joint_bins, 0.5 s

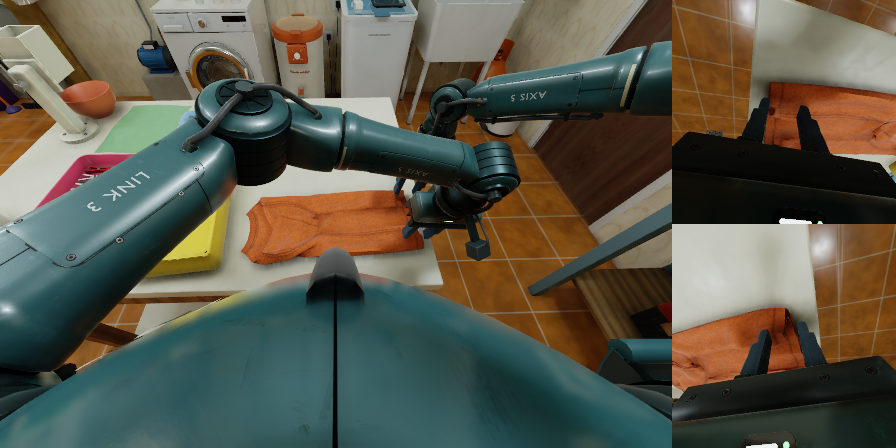R joints 102 33 -125 87 -68 58 42, 504 -166 921, -4 16 -99, 1 -99 -16, 35. L joints 87 -23 -105 68 -97 85 -86, 384 -169 920, 18 15 -97, -4 99 15, 36. Torso joints 437. Base. Head 0 55. Camera 102 0 1354, 57 0 -82, 0 -100 0

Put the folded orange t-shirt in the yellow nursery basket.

127 127 128 127 128 127 127 81 127 127 128 126 127 128 127 72 127 128 128 128 128 128
